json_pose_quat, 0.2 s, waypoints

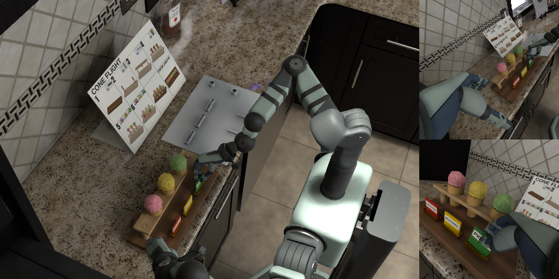R 465 -14 83, 6 54 -84, 98 14 17, 0, tips 13 33 104, 17 46 105, 3 43 104, -11 40 102. L 382 331 258, -14 -39 -91, -94 33 0, 81, tips 13 10 103, 18 -89 104, 3 -90 105, -11 -90 102. Base. Camera 64 819 1506, 25 -56 -79, -90 -43 2
{"right": {"position": [0.465, -0.014, 0.083], "rotation": [0.153, -0.610, -0.740, -0.239], "gripper": 0.000, "thumb": [0.013, 0.033, 0.104], "index": [0.017, 0.046, 0.105], "middle": [0.003, 0.043, 0.104], "ring": [-0.011, 0.040, 0.102]}, "left": {"position": [0.382, 0.331, 0.258], "rotation": [0.172, 0.565, -0.798, 0.122], "gripper": 0.081, "thumb": [0.013, 0.010, 0.103], "index": [0.018, -0.089, 0.104], "middle": [0.003, -0.090, 0.105], "ring": [-0.011, -0.090, 0.102]}, "base": [0.000, 0.000, 0.000]}

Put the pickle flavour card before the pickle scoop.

{"right": {"position": [0.466, -0.015, 0.082], "rotation": [0.144, -0.613, -0.743, -0.226], "thumb": [0.014, 0.043, 0.099], "index": [0.017, 0.039, 0.102], "middle": [0.004, 0.041, 0.103], "ring": [-0.010, 0.039, 0.102]}, "left": {"position": [0.382, 0.332, 0.258], "rotation": [0.171, 0.565, -0.798, 0.122]}}
